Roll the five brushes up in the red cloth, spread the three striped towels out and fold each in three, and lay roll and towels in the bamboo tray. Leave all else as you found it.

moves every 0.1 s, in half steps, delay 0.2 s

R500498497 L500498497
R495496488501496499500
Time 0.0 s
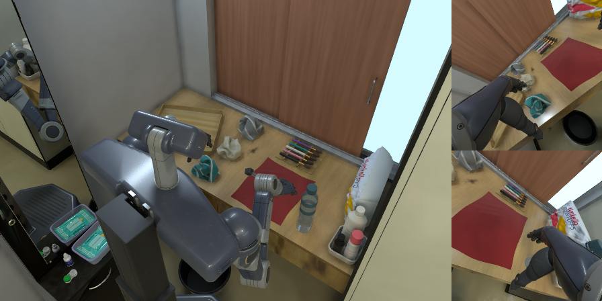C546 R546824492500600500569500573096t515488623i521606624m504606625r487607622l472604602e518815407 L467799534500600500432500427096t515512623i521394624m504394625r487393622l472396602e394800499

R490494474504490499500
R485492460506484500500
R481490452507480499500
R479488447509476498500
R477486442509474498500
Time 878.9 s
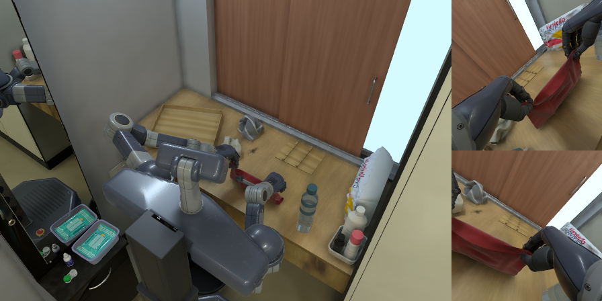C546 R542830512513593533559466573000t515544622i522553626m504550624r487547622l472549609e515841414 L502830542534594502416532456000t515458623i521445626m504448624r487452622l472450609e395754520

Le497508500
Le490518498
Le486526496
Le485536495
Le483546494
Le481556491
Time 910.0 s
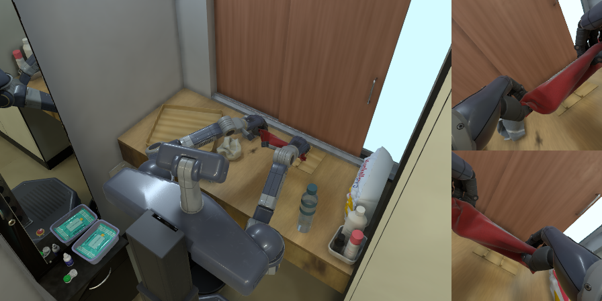C546 R570816550517591537552459575000t517546622i521559625m504557624r487555622l472556609e521821449 L535817580537591520434541437000t516457623i521443625m504445625r488449622l472446609e426798527

L502498496e532554476
Le535550473
Le540546472
L500496497e541542471
Le542538472
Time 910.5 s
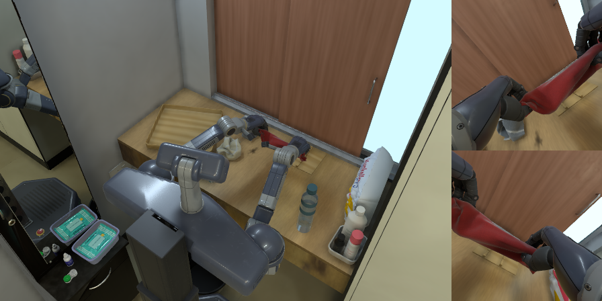C546 R570816550517591537552459575000t517546622i521559625m504557624r487555622l472556609e521821449 L535817580537591520434541437000t516457623i521443625m504445625r488449622l472446609e432809522

Le542534472
Le544530471
L500498497e544524471
Le544520471
Le545518473
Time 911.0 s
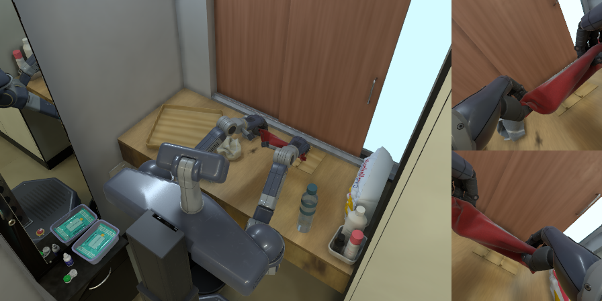C546 R570816550517591537552459575000t517546622i521559625m504557624r487555622l472556609e521821449 L535817580537591520434541437000t516457623i521443625m504445625r488449622l472446609e445820512

L500498497e545514473
Le545510473
Le537506478
hold
hold
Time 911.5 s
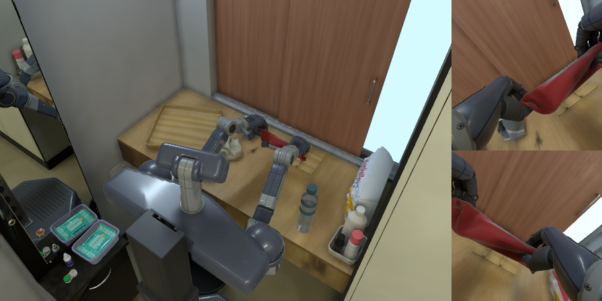C546 R570816550517591537552459575000t517546622i521559625m504557624r487555622l472556609e521821449 L535817580537591520434541437000t516457623i521443625m504446625r488449622l472446609e456824504

hold
hold
B500501502
B499501505
B498502508
B498503510
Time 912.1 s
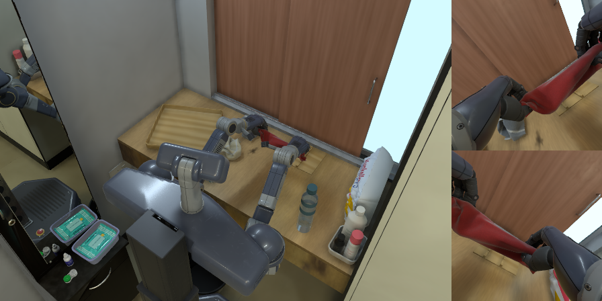C546 R569816551517591538551459575000t517546622i521559625m504557624r487555622l472556609e521821450 L534817580537591521435541436000t516457623i521443625m504446625r488449622l472446609e456824504

B498504512
B498504514
B498504515
B497504516
B497504517
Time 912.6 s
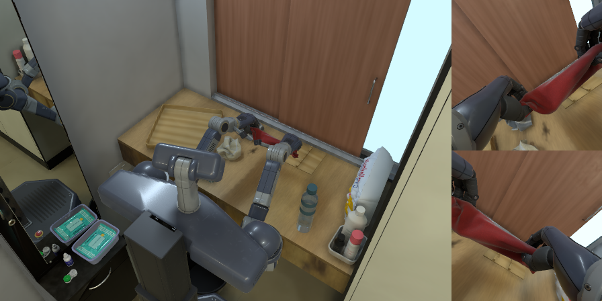C546 R559816556515591538548459578000t517546622i521559625m504557624r487555622l472556609e517821453 L523817584536591522438541433000t516457623i521443625m504446625r488449622l472446609e449824504

B497504516
B497505516
B497505515
B498504514
B498503512
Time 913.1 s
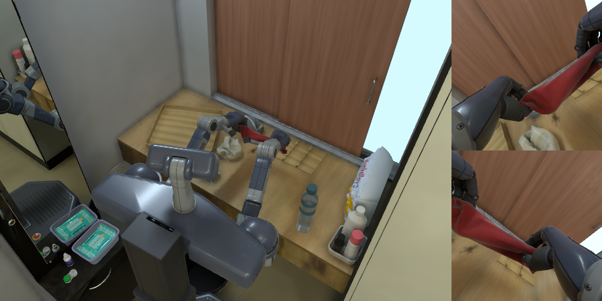C546 R547816561513591539543459581000t517546622i521559625m504557624r487555622l472556609e511821456 L509817587535591525442541430000t516457623i521443625m504446625r488449622l472446609e440824503

B498502510
B499502507
B500501505
hold
B499501502
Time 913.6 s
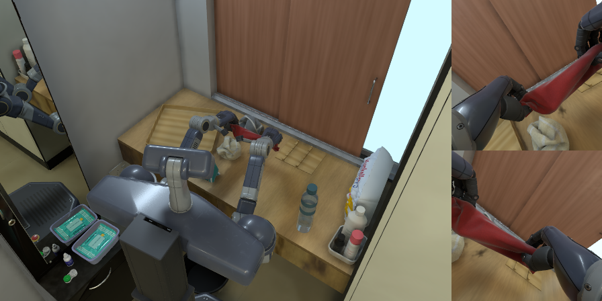C546 R540816564511591540540459582000t517546622i521559625m504557624r487555622l472556609e508821458 L502817588534591526444541428000t516457623i521443625m504446625r488449622l472446609e436824502

B499502504
B499502507
B498502510
B498503513
B498504515
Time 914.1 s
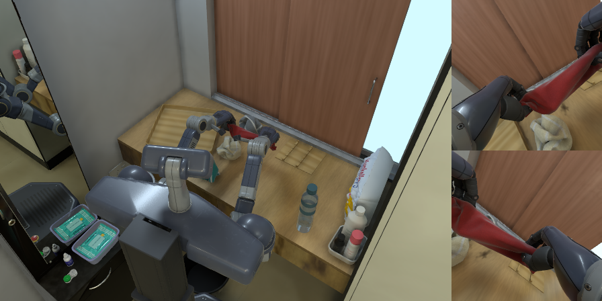C546 R537816565511591540539459583000t517546622i521559625m504557624r487555622l472556609e507821458 L498817589533591526446541427000t516457623i521443625m504446625r488449622l472446609e434824502

B497505515
B497505515
B497504515
B498503513
B498503511
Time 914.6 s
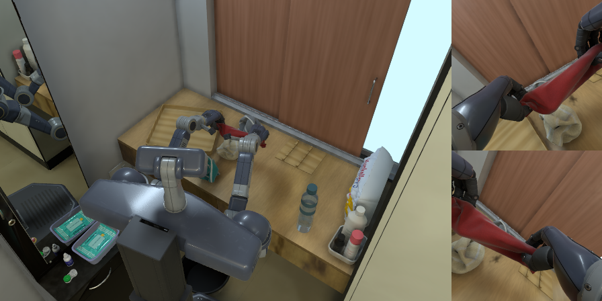C546 R524816570508591540533459585000t517546622i521559625m504557624r487555622l472556609e500821461 L484817591532591528450541424000t515457623i521443625m504446625r488449622l472446609e425824499

B499502508
hold
B500501502
B500501503
B500502505
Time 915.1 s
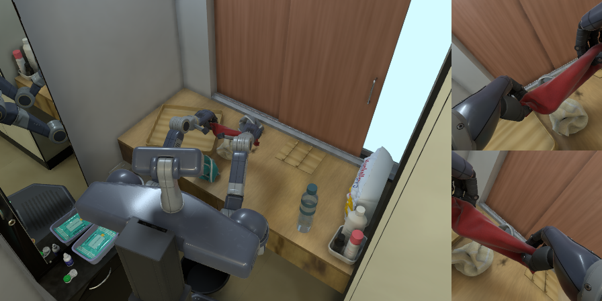C546 R519816571507591541531459586000t517546622i521559625m504557624r487555622l472556609e498821462 L478817591531591529452541422000t515457623i521443625m504445625r488449622l472446609e422824499

B500503507
B501504510
B501505512
B501505514
B501506515
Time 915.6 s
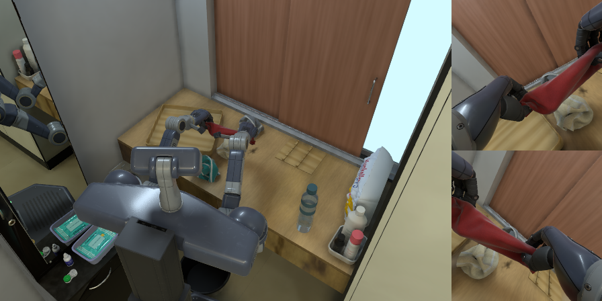C546 R513816574506591541528459587000t517546622i521559625m504557624r487555622l472556609e495821464 L471817593530591530455541421000t515457623i521443625m504445625r488449622l472446609e417824498

B501506516
B501506516
B501506516
B501507515
B501506514
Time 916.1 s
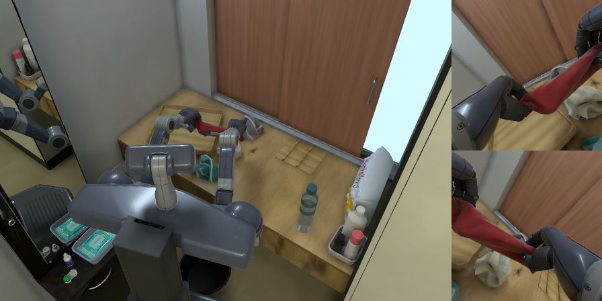C546 R500816579503591541523459588000t517546622i521559625m504557624r487555622l472556609e489821468 L457817595528591532460541418000t515457623i521443625m504445625r488449622l472446609e409824498

B500505513
B500504512
B501504509
B501503506
B500501504
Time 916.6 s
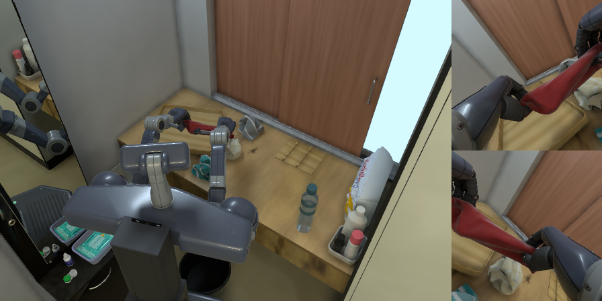C546 R489816582501591541519459589000t517546622i521559625m504557624r487555622l472556609e483821471 L446817596527591533464541416000t515457623i521443625m504445625r488449622l472446609e403824497

hold
B500501502
B500502504
B501503507
B501504510
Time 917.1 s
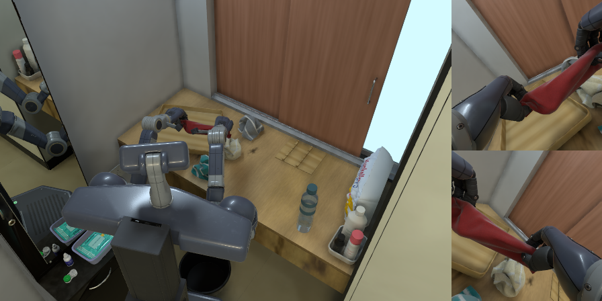C546 R487816583501591541518459590000t517546622i521559625m504557624r487555622l472556609e482821472 L443817597526591533465541416000t515457623i521443625m504445625r488449622l472446609e401824496

B501505512
B501506514
B501506515
B500506516
B500506516
